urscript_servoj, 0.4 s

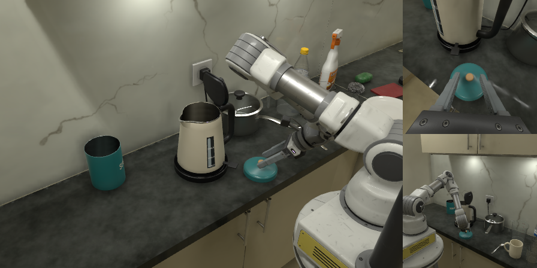R joints -18 71 -50 139 129 90 22, 404 -64 54, 60 35 -72, 50 -87 0, 48. Torso joints 386. Camera -196 630 800, 65 -48 -59, -59 -80 0
servoj([-0.3191, 1.2374, -0.8658, 2.4246, 2.2459, 1.5625, 0.3856])
rq_move(102)
set_torso([0.386])

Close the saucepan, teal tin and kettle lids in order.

servoj([-0.3210, 1.2564, -0.8386, 2.4048, 2.2775, 1.5506, 0.3884])
